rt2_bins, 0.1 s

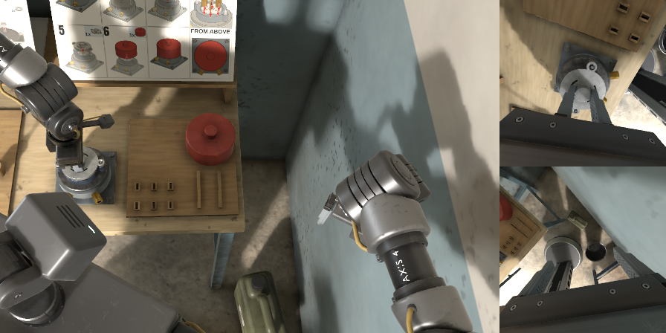R 402 -374 341, 0 0 -100, 0 -100 0, 110. L 366 226 95, 1 0 -100, -82 -57 -1, 27. Camera 18 -257 1210, 43 11 -90, 44 -89 10

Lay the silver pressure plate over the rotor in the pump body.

0 128 128 128 128 128 128 0 128 128 126 128 128 128 167
